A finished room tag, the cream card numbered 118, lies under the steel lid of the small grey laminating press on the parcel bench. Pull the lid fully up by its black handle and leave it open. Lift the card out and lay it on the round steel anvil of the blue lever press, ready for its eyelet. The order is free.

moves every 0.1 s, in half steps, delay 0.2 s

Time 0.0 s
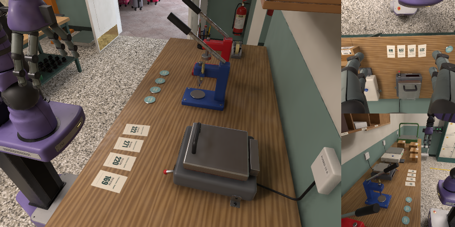C541 R427566366500600500523500597126t518426647i518574647m482574647r482426647e360527410

hold
R512504502500500497500t500506500i500494500m500494500r500506500
R530512502499500492500t500512500i500489500m500489500r500511500
R553524503496500486500t500511500i500489500m500489500r500511500
R570532504494500479500t500509499i500489499m500489499r500511499
R581536506494500476500t500506500i500489500m500489500r500511500
R587538508493500474500t500505500i500489500m500489500r500511500
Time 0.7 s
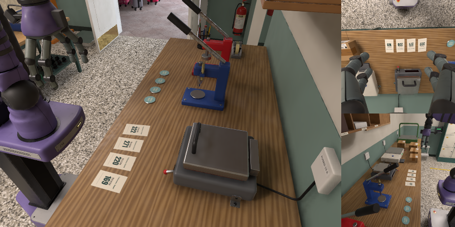C541 R435570366508600498523500597109t518438647i518562647m482562647r482438647e361527409

R590540508493500474500t500506500i500488500m500488500r500512500
R590540505493500474500t500507500i500489500m500489500r500511500
R591542506493500471500t500508500i500489500m500489500r500511500
R591542506493500471500t500508500i500488500m500488500r500512500
R589540507493500474500t500508500i500488500m500488500r500512500
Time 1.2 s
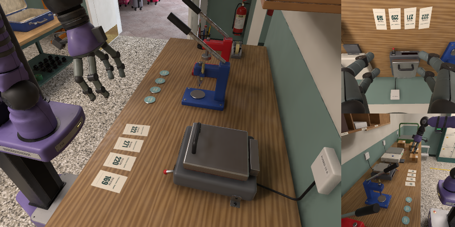C541 R460581368531595493523500597082t518448647i518546647m482546647r482454647e365527408

R588542504493500474500t500509500i500488500m500488500r500512500
R587544503494500476500t500509500i500488500m500488500r500512500
R581544503495500478500t500510500i500488500m500488500r500512500
R578548500495500481500t500512500i500487500m500487500r500513500
R572550498496500483500t500512500i500487500m500487500r500513500
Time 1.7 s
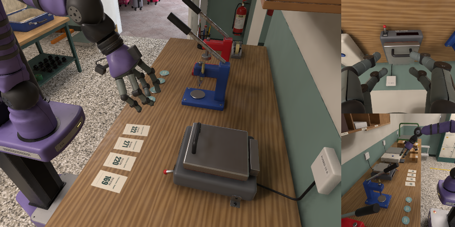C541 R485592370552585488523500597052t518461647i518529647m482529647r482471647e374528405

R569550496496500486500t500512500i500487500m500487500r500513500
R562552495498500490500t500513500i500494500m500494500r500506500
R550546493498500493500t500513500i500495500m500495500r500505500
R535536493i500498499m500498499r500502499
R519522495t500507497i500486494m500486494r500514494
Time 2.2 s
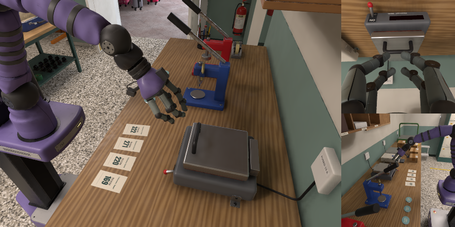C541 R504606369561578486523500597017t518480647i518513647m482513647r482487647e388532400

Rt500502500i500499500m500499500r500501500
Rt500505498i500494498m500494498r500506498
Rt500511496i500488495m500487494r500513494
R500500500t500501501i500504501m500503501r500497501
R507508498
